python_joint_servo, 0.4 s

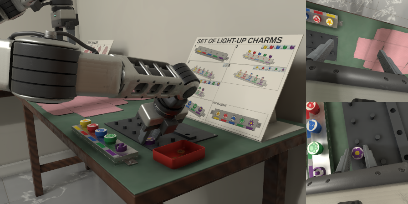R joints 78 59 -89 74 -53 72 -85, 495 -278 800, 0 64 -77, 100 0 0, 31. L joints 119 24 -92 94 -63 98 -109, 403 61 1021, 0 0 -100, 0 100 0, 110. Torso joints 293. Base. Camera 123 -877 1051, 53 82 -22, 84 -55 -3
right.servo_j([1.369, 1.030, -1.555, 1.294, -0.919, 1.265, -1.482])
right.gripper.move(0.031)
left.servo_j([2.078, 0.419, -1.609, 1.640, -1.094, 1.704, -1.897])
left.gripper.move(0.110)
torso.move(0.293)
base.move(0.000, 0.000, 0.000)

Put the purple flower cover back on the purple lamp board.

right.servo_j([1.383, 1.035, -1.550, 1.302, -0.921, 1.278, -1.467])
right.gripper.move(0.021)
